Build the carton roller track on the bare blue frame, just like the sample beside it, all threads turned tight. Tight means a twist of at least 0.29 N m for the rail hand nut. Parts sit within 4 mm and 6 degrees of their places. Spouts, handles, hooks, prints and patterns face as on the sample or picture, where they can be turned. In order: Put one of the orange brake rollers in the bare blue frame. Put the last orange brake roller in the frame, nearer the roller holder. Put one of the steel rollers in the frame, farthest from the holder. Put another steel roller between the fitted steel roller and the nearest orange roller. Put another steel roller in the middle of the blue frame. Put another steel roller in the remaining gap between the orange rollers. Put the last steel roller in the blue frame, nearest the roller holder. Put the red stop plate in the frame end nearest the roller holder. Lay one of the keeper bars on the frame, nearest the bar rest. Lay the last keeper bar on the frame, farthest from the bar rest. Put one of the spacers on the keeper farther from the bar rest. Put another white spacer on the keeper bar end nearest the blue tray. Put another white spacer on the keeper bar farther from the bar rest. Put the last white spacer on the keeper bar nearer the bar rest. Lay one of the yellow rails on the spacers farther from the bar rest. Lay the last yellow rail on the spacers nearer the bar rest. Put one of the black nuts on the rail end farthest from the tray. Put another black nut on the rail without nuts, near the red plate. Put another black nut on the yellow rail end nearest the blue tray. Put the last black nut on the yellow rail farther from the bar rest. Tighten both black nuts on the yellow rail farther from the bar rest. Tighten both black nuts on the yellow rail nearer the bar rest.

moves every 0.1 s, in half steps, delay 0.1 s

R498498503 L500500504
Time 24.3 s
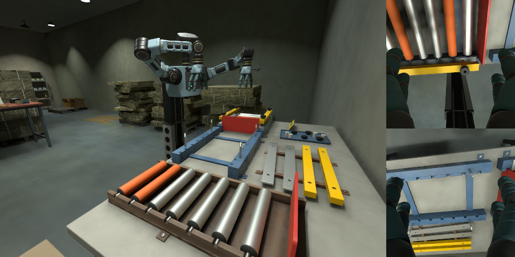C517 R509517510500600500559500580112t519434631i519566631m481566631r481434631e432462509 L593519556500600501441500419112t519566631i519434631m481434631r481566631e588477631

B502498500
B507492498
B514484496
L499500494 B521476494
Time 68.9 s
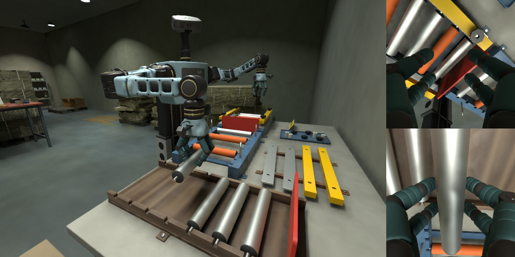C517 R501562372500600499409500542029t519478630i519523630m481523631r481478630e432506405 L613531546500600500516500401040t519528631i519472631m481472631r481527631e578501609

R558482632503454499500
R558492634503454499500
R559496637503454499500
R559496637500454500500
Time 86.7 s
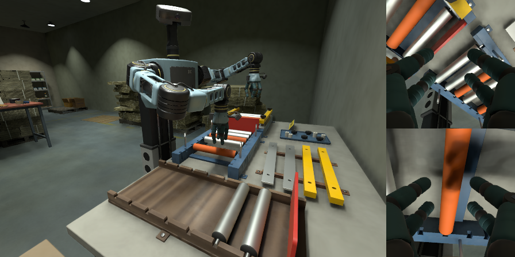C517 R530572435500600500461500408046t518469631i519531631m481531631r481469631e484519374 L593532521500600500528500404040t519528631i519472631m481472631r481527631e551501580

B517447522
B515455519
B512464515
B508474511
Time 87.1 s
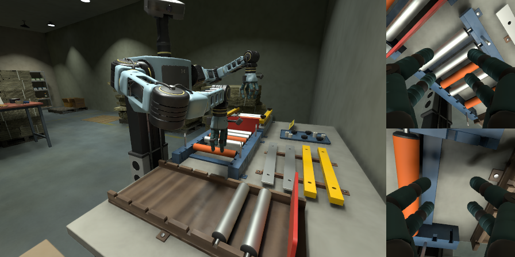C517 R526572414500600501467501405046t518469631i519531631m481531631r481469631e485519349 L583531504500600500535500406040t519528631i519472631m481472631r481527631e535501560

B504485507
hold
hold
hold
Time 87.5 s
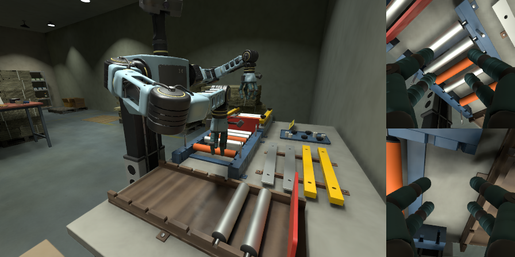C517 R525572409500600501469501405046t518469631i519531631m481531631r481469631e485519345 L580531501500600500536500407040t519528631i519472631m481472631r481527631e532501557

hold
hold
hold
hold
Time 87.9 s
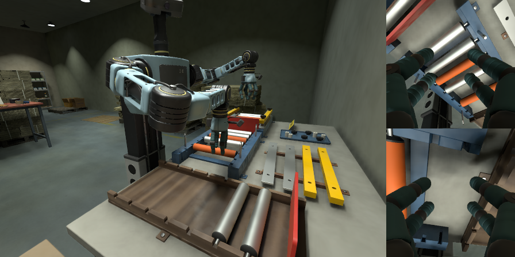C517 R526572410500600500469500405046t518469631i519531631m481531631r481469631e485519345 L581532502500600500536500407040t519528631i519472631m481472631r481527631e533501557

hold
hold
hold
hold
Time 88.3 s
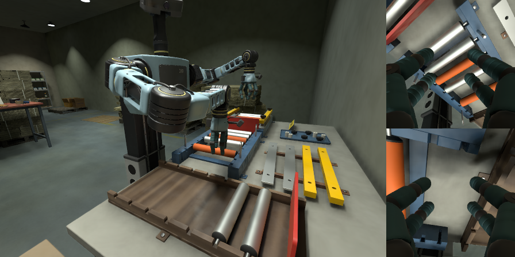C517 R526572410500600500469500405046t518469631i519531631m481531631r481469631e485519345 L581532502500600500536500407040t519528631i519472631m481472631r481527631e533501557

hold
R496494491500494500500
R497488482500488500500
R497486463500478500500
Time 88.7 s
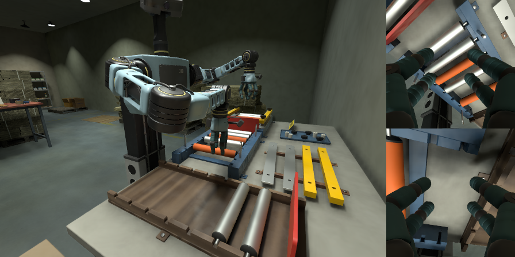C517 R526572410500600500470500404046t518469631i519531631m481531631r481469631e484518345 L581532502500600500536500407040t519528631i519472631m481472631r481527631e533501557

R497488447500470500500
R498490431500462500500
R498492423500456500500
R498494419500452500500
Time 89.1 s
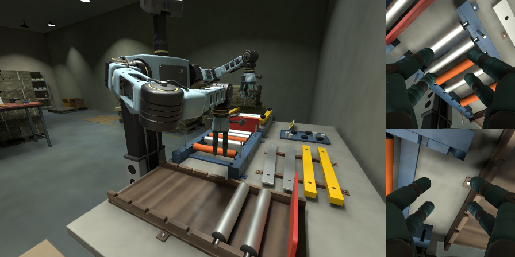C517 R526570401500600500488500401046t518469631i519531631m481531631r481469631e478515339 L581532502500600500536500407040t519528631i519472631m481472631r481527631e533501557

R498496419500450500500
R499496417498450499500
R496498418498450499500
R497498416500450500500
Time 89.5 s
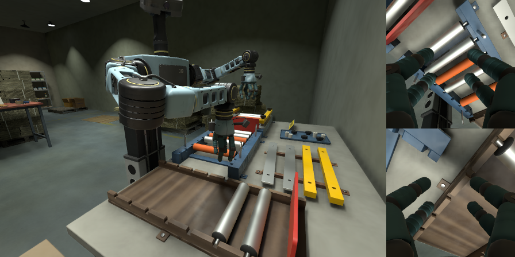C517 R526570389500600500513501401046t518469631i519531631m481531631r481469631e472513335 L581532502500600500536500407040t519528631i519472631m481472631r481527631e533501557

R497500416500450500500
R497500416500450500500
R496500418498450499500
R496502418498452499500
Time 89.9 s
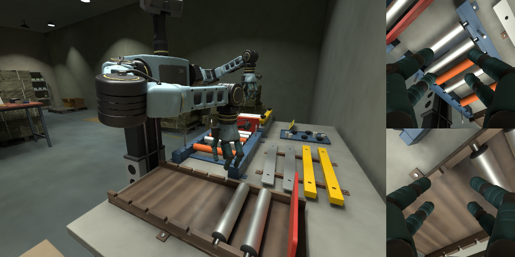C517 R526570373500600501544501410046t518469631i519531631m481531631r481469631e462510330 L581532502500600500536500407040t519528631i519472631m481472631r481527631e533501557

R497506416498452499500
R497510416500452500500
R497514416500450500500
R498522419500450500500
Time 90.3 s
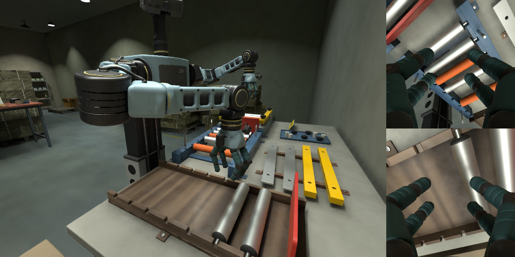C517 R526570361500600500564500423046t518469631i519531631m481531631r481469631e457509328 L581532502500600500536500407040t519528631i519472631m481472631r481527631e533501557

R498530423498452499500
R498538438498462499500
R497542456498474499500
R497532477500486500500
